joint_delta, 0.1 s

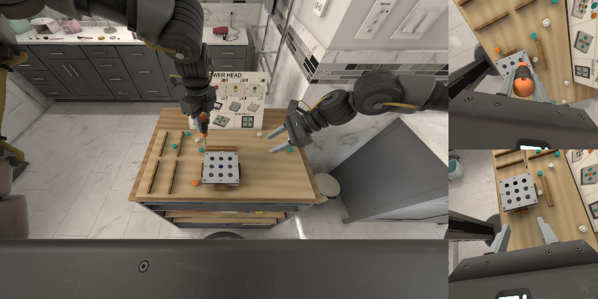R joints 103 53 -110 122 -39 15 73, 456 -173 222, 1 64 -77, 100 -1 0, 56. L joints 125 6 -122 102 -56 28 -121, 502 75 274, 0 0 -100, 82 -58 0, 33. Torso joints 822. Base. Head 0 54. Camera 123 -1 648, 58 0 -81, 0 -100 0

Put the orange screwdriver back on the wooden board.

R504515508494503527492500 L483509528501468489694467 B500500500
